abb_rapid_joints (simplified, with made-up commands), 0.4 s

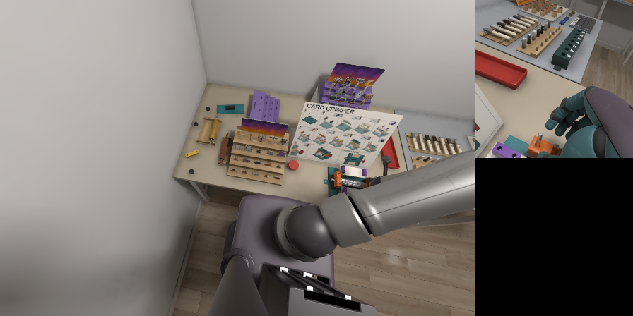R joints 62 57 7 111 8 -34 25, 375 -412 100, 41 1 -91, 8 -100 3, 27, tips 15 26 124, 21 68 126, 4 68 125, -13 68 122, -27 70 110. Torso joints 867. Base. Camera 2 163 880, 42 8 -90, 19 -98 0
MoveAbsJ [61.7,57.3,7.0,111.4,7.6,-33.5,25.0], v10, fine, tool0;
g_MoveTo 27.5;
Set_thumb [15.2,25.6,124.5];
Set_index [21.3,67.9,125.8];
Set_middle [4.3,68.2,125.4];
Set_ring [-12.8,68.4,122.1];
Set_little [-27.2,70.3,109.5];
Set_torso [866.6];
Set_base [0.0,0.0,0.0];

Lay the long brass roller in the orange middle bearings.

MoveAbsJ [61.4,53.1,6.9,112.9,8.4,-31.0,24.9], v60, fine, tool0;
g_MoveTo 27.4;
Set_thumb [15.1,25.2,124.4];
Set_index [21.4,68.0,125.8];
Set_middle [4.3,68.3,125.3];
Set_ring [-12.8,68.5,122.1];
Set_little [-27.1,70.3,109.5];
